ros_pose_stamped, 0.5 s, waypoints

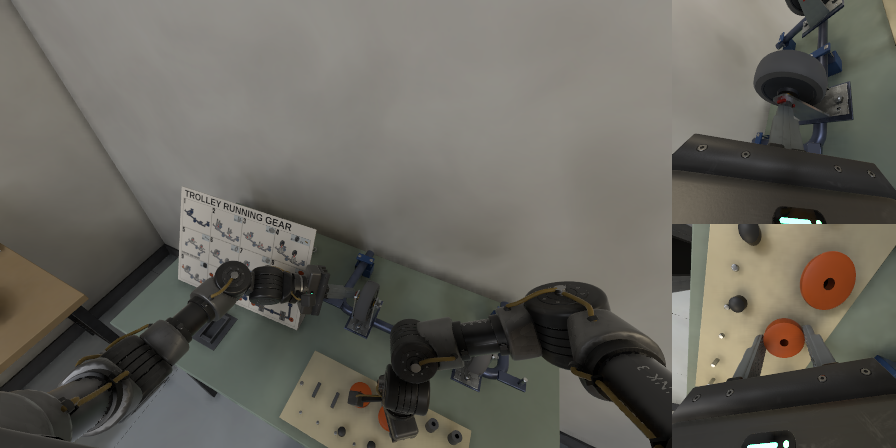R 304 -83 19, -1 0 -100, 94 33 -1, 52. L 533 41 137, 27 -89 -37, -55 17 -82, 0. Base. Camera 130 13 817, 68 10 -73, 15 -99 0
right_pose: {position: {x: 0.3036, y: -0.0834, z: 0.0188}, orientation: {x: -0.577, y: -0.816, z: 0.001, w: 0.003}}
right_gripper: {position: 0.0523}
left_pose: {position: {x: 0.5328, y: 0.0409, z: 0.1368}, orientation: {x: 0.318, y: -0.764, z: 0.558, w: 0.053}}
left_gripper: {position: 0.0000}
base: {forward: 0.0000, left: 0.0000, turn_left: 0.000}

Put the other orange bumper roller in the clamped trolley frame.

right_pose: {position: {x: 0.3196, y: -0.1214, z: 0.1188}, orientation: {x: -0.578, y: -0.816, z: -0.003, w: 0.000}}
right_gripper: {position: 0.0423}
left_pose: {position: {x: 0.4887, y: 0.0644, z: 0.1768}, orientation: {x: 0.115, y: -0.878, z: 0.458, w: -0.076}}
left_gripper: {position: 0.0400}
base: {forward: -0.0001, left: 0.0000, turn_left: 0.000}
